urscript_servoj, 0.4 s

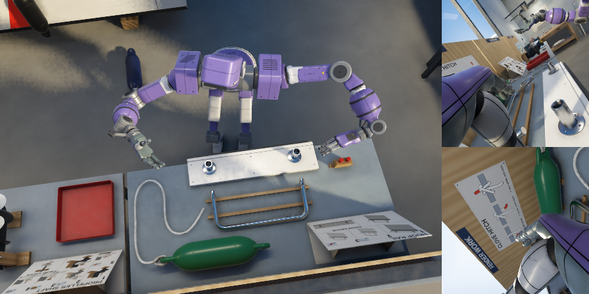R joints 55 62 11 110 -60 45 -60, 530 -270 419, 31 73 61, 69 27 -67, 96, tips 15 -12 123, 21 106 124, 4 106 125, -13 107 122. L joints 45 110 -45 72 6 90 66, 363 491 184, 21 -45 -87, -37 78 -50, 96, tips 15 12 123, 21 -106 124, 4 -106 125, -13 -107 122. Torso joints 322. Base. Camera 981 73 1689, -36 -6 -93, -7 100 -3
servoj([0.9674, 1.0827, 0.1880, 1.9278, -1.0477, 0.7821, -1.0392]) # right
rq_move(0) # right
set_thumb([0.015, -0.012, 0.123]) # right
set_index([0.021, 0.106, 0.124]) # right
set_middle([0.004, 0.106, 0.125]) # right
set_ring([-0.013, 0.107, 0.122]) # right
servoj([0.7776, 1.9209, -0.7837, 1.2531, 0.1133, 1.5621, 1.1481]) # left
rq_move(0) # left
set_thumb([0.015, 0.012, 0.123]) # left
set_index([0.021, -0.106, 0.124]) # left
set_middle([0.004, -0.106, 0.125]) # left
set_ring([-0.013, -0.107, 0.122]) # left
set_torso([0.322])
set_base([0.000, 0.000, 0.0000])

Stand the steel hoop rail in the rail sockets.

servoj([1.1173, 0.8755, -0.1061, 1.9031, -0.6851, 0.3424, -0.4820]) # right
servoj([0.7781, 1.9211, -0.7840, 1.2524, 0.1145, 1.5633, 1.1482]) # left
